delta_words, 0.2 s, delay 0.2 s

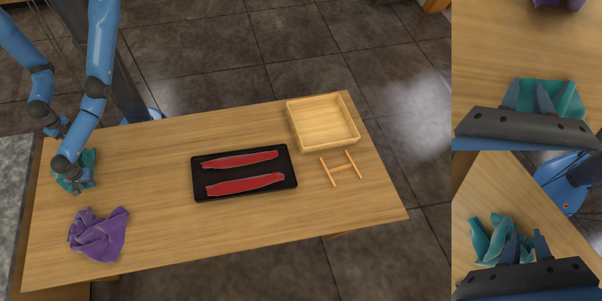R -734 1024 575, 0 100 0, 42 0 91, 29. L -646 1107 381, -5 100 -1, -99 -5 -16, 31. Base. Camera 1121, -2 90 44, 100 2 0

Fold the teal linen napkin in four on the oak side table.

R near 1 L down 3 away 1 tipaway 0 close 6 B500500500
